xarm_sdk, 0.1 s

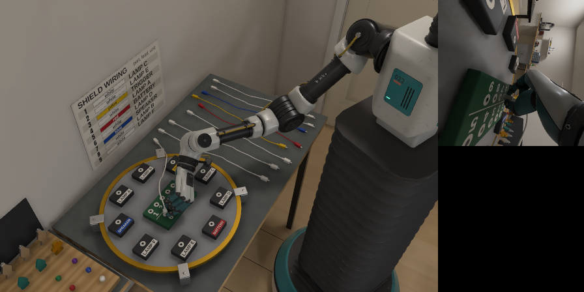R 653 -279 78, 79 -9 -61, 10 99 -2, 2, tips 15 35 124, 17 59 126, 7 45 63, -10 43 56, -22 42 51. Base. Camera 940 422 1142, -39 -57 -72, -82 57 0
arm.set_servo_cartesian([653.0, -279.3, 77.7, -178.1, 52.7, 175.7])
arm.set_gripper_position(21)
arm.move_thumb(15.0, 34.7, 123.6)
arm.move_index(17.0, 58.9, 126.2)
arm.move_middle(6.8, 45.1, 62.5)
arm.move_ring(-10.5, 43.1, 55.7)
arm.move_little(-22.0, 41.9, 51.1)
base.move(0.0, 0.0, 0.0)

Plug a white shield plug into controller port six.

arm.set_servo_cartesian([653.4, -280.1, 77.8, -177.8, 52.7, 175.9])
arm.set_gripper_position(79)
arm.move_thumb(15.0, 28.6, 123.1)
arm.move_index(15.7, 64.4, 125.2)
arm.move_middle(6.8, 44.7, 65.0)
arm.move_ring(-10.6, 42.3, 57.6)
arm.move_little(-21.3, 40.8, 52.6)
base.move(-0.1, 0.0, 0.0)
